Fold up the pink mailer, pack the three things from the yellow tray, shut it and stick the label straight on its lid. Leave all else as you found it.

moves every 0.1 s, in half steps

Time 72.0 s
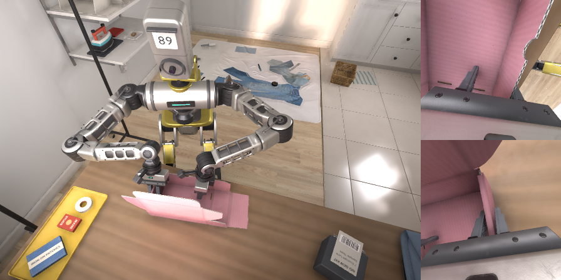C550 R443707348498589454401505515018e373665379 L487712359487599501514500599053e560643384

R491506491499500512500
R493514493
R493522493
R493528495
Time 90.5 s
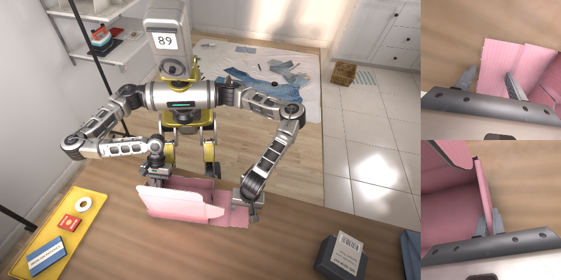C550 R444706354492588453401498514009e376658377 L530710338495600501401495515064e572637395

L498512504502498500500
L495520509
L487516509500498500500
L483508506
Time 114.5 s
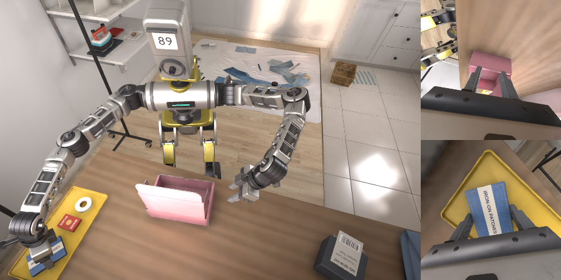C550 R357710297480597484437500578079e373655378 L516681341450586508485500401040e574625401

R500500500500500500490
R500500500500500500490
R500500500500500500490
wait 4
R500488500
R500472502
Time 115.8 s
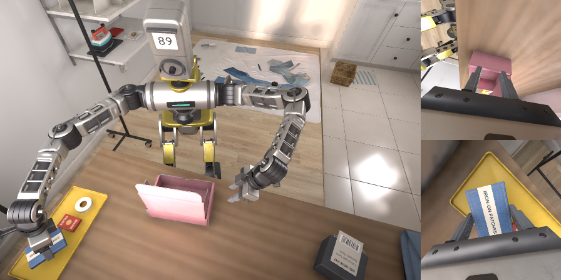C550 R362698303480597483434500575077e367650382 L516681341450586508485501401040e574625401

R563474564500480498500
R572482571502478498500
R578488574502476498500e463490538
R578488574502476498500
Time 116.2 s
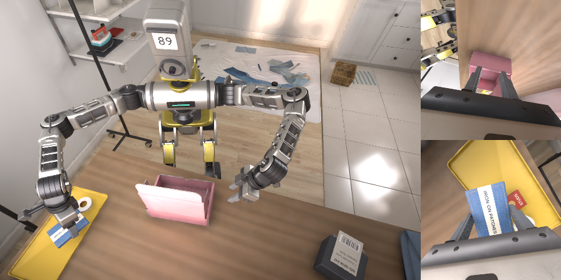C550 R378694318484597480422500562077e356648393 L516681341450586508485501401040e574625401

R576488575502476498500
R578488574502476498500
R578488572502476498500
R576488571502478498500
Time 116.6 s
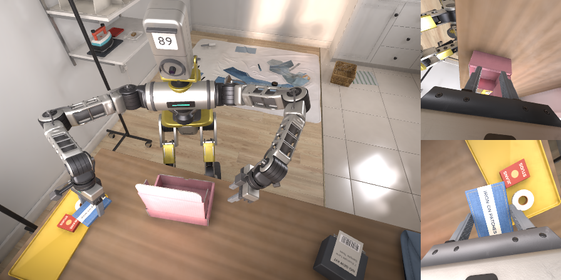C550 R394691334488597478412500548077e351648398 L516681341450586508485501401040e574625401

R576488573502478498500
R578488574500476500500
R578488574500476500500
R578488572500476500500e512486485
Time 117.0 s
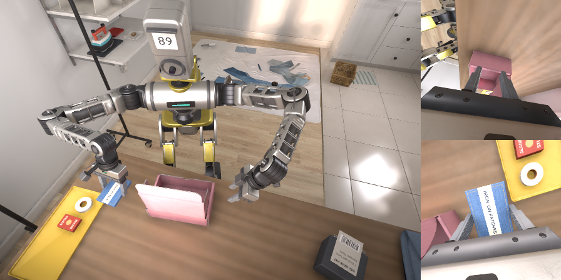C550 R410688350492597475405500532077e351647398 L516681341450586508485501401040e574625401

R578488570500476500500e519480478
R581488566500478500500
R587490548500482498500
R591494529502488498500
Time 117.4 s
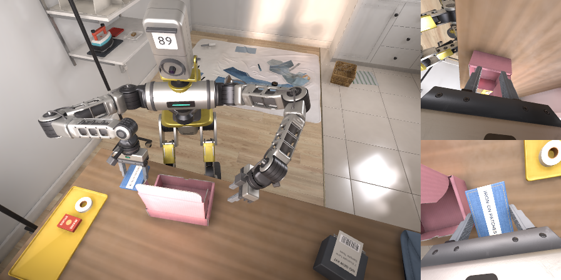C550 R428686362495596474402500518077e358643391 L516681341450586508485501401040e574625401

R598498507502494500500
R604498492
R605500484
R605500480e598486453
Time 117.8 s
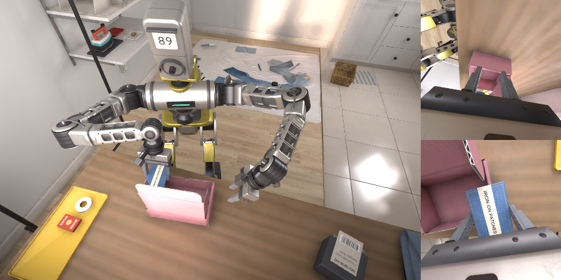C550 R450686361495597475401499517077e378640377 L516681341450587508485501401040e574625401

R602502474e597488463
R598504467
R591508458
R582516451
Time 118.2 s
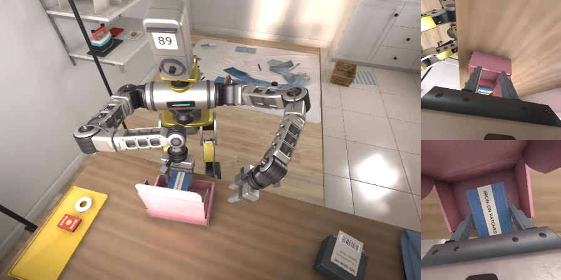C550 R471687353495597475401499517077e399638370 L516681341450587508485500401040e574625401

R564534451
R547554461498498498500
R525570473
R510576483
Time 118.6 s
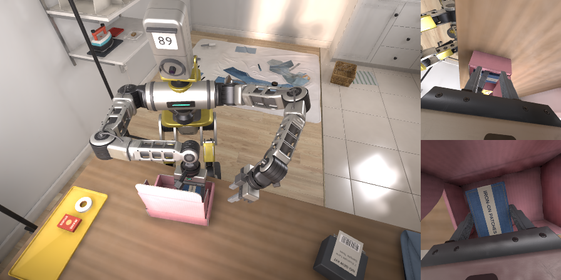C550 R480700346496597474401500516077e410644368 L516681341450586508485500401040e574625401

R501568490
R501554494
R500534498
R500520500500500500513
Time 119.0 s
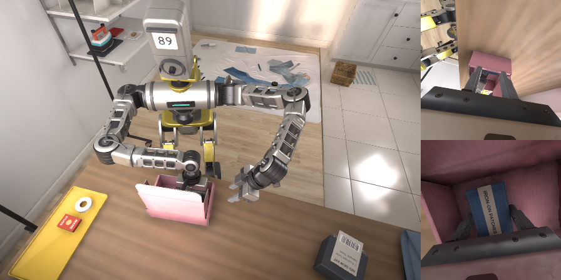C550 R480710345496597474401500516078e410650368 L516681341450586508485500401040e574625401

R500508500
hold
hold
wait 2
R500490500
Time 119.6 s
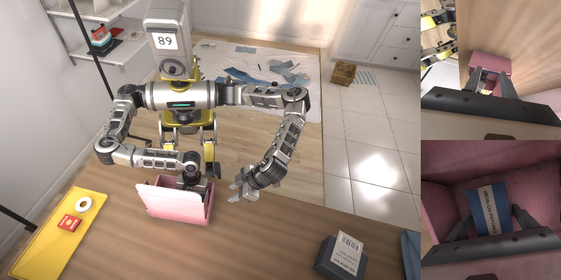C550 R480710345496597474401500516090e410651368 L516681341450586508485501401040e574625401

R500476504
R497454510
R492436517
R479426526
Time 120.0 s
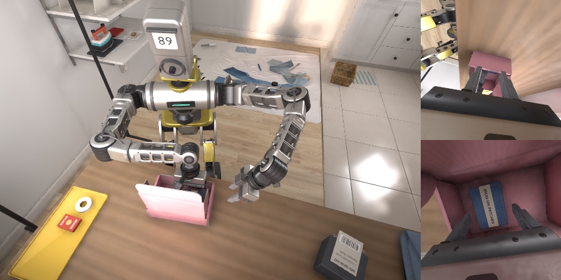C550 R479699348496596474401500516090e409646368 L516681341450586508485501401040e574625401

R464428534
R447440540
R433454540502500500496
R419472535
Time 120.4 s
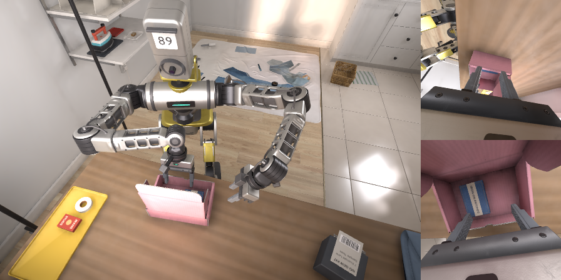C550 R466687356497597474401501516086e398640370 L516681341450586508485500401040e574625401

R410486528500500502497
R405496523
R401500521502500500497e405502541
R399502518
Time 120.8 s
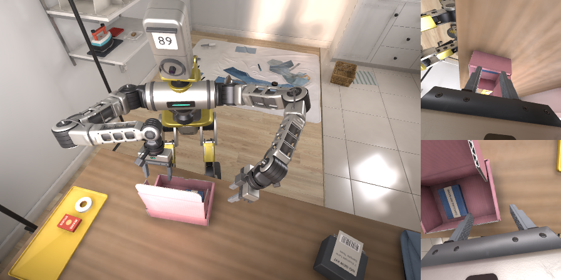C550 R445686361497597474401501515080e378639377 L516681341450586508485501401040e574625401

R399502516
R400502508
R402504499
R403506485
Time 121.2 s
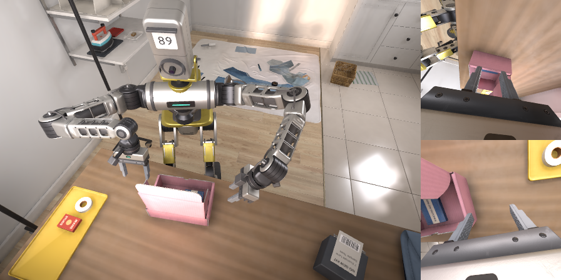C550 R424686362497597475401501515080e358643391 L516681341450586508485500401040e574625401

R404506475500500502497
R405508469
R405508469
R405508467
